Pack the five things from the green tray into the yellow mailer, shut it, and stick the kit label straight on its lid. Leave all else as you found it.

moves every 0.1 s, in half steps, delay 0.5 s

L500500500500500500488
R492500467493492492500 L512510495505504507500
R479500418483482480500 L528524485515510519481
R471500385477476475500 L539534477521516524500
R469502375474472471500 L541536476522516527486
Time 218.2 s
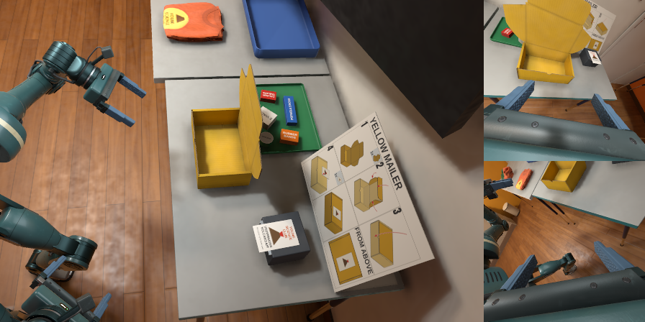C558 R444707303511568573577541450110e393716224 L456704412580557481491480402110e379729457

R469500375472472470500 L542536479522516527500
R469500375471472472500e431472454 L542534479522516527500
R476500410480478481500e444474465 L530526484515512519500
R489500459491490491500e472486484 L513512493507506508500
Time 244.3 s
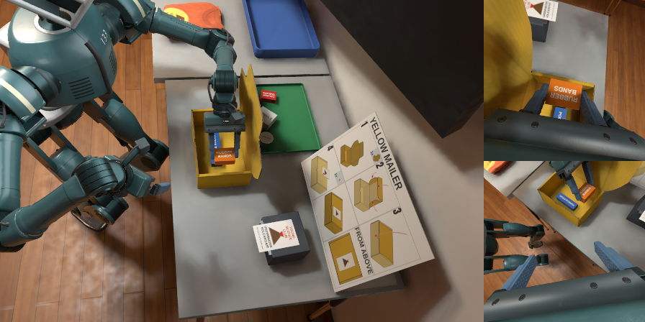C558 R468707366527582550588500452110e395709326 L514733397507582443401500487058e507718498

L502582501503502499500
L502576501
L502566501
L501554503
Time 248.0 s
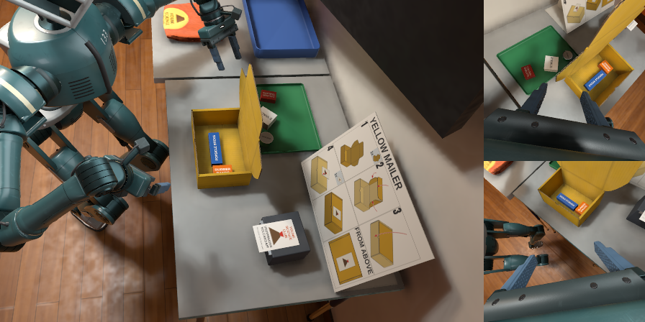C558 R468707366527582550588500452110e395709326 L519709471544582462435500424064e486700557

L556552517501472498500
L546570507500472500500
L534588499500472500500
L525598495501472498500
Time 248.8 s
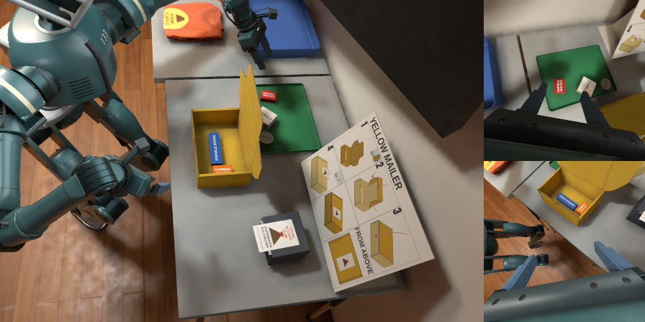C558 R468707366527582550588500452110e395709326 L548724483554582483471499404064e487704556

hold
hold
L517530497500502500500
L531558496500504500500
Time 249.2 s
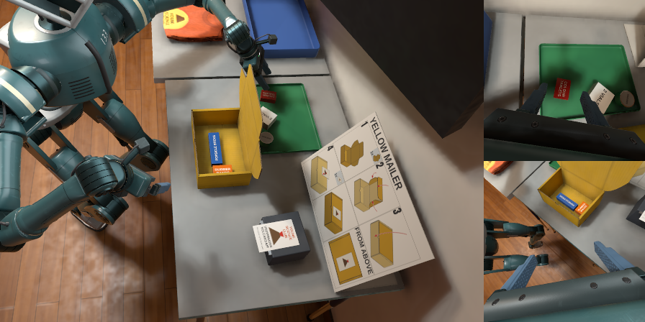C558 R468707366527582550588500452110e395709326 L551743481557582493488500401064e489711553

L525566495
L512556499e499510497
L503542499501500498500
L502522501
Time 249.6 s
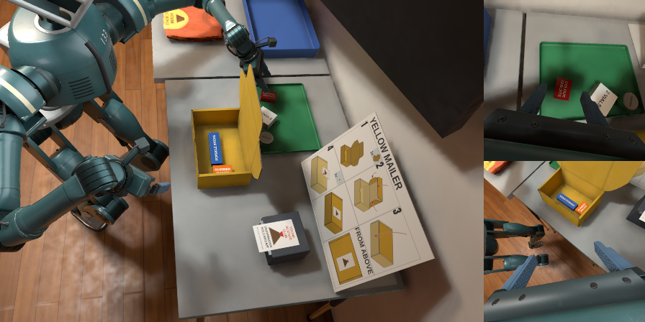C558 R468707366527582550588500452110e395709326 L552745481557582493488500401064e489712552

L498510499
L500504500
hold
L500500500500500500468
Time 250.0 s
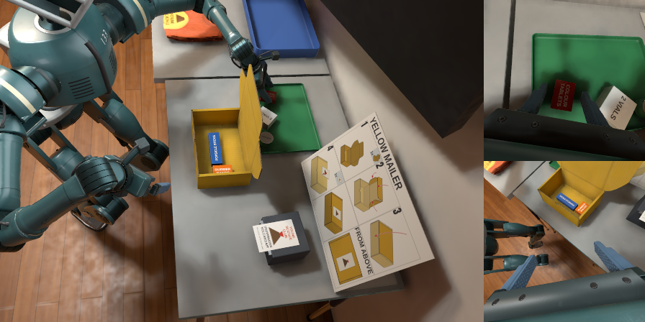C558 R468707366527582550588500452110e395709326 L556757481557582493487500401064e489715551

hold
hold
hold
hold
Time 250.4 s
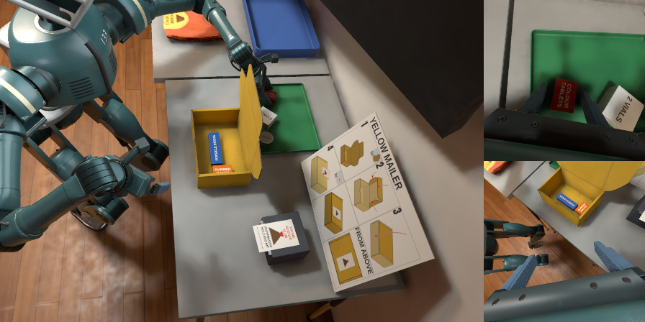C558 R468707366527582550588500452110e395709326 L556759481557582493487500401064e489715551

hold
hold
hold
L500462500500500500490
